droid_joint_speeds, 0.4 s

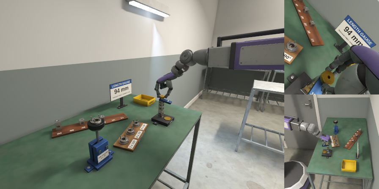R joints 32 84 63 17 -50 -29, 621 -291 149, 0 1 -100, 98 -18 0, 23, tips 16 30 121, 25 69 123, 6 66 123, -8 29 64, -17 31 56. Torso joints 709. Base. Camera 553 424 400, 23 -91 -33, -97 -25 1

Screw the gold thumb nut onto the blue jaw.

[0.05, 0.01, 0.059, 0.11, -0.06, -0.20, 0.71, -0.002, -0.017, 0.004, 0.002, 0.013, 0.002, 0.000, 0.009, 0.002, -0.003, 0.000, 0.002, 0.000, 0.000, -0.003, 0.000, 0.000, 0.000, 0.000]
